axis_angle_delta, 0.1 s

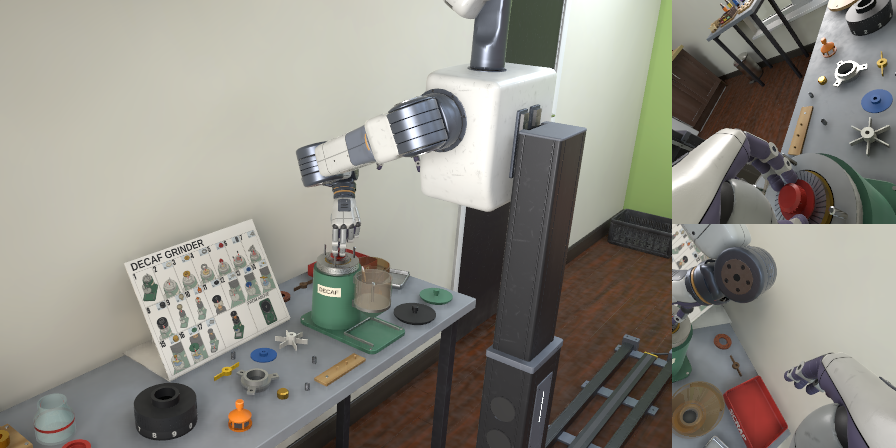R 450 -300 396, 0 0 -100, 87 50 0, 96, tips 15 -12 123, 21 106 124, 4 106 125, -13 107 122, -28 104 102. L 450 -27 221, -1 0 -100, 66 -75 0, 30, tips 17 -23 124, 24 -67 126, 6 -69 125, -10 -43 56, -22 -41 51. Base. Camera -642 1353 961, 58 -73 -36, -77 -63 3

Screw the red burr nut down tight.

right position: 0.0 0.0 0.0; thumb: 0.0 0.0 0.0; index: 0.0 0.0 0.0; ring: 0.0 0.0 0.0
left position: 0.0 0.0 0.1; rotation: 0.00 -0.03 1.00 19.0; gripper: 3.1; thumb: 0.0 0.0 0.0; index: 0.0 -0.2 0.0; middle: 0.0 0.0 0.0; ring: 0.0 0.1 0.1; little: 0.0 0.0 0.1
base: 0.0 0.0 0.0
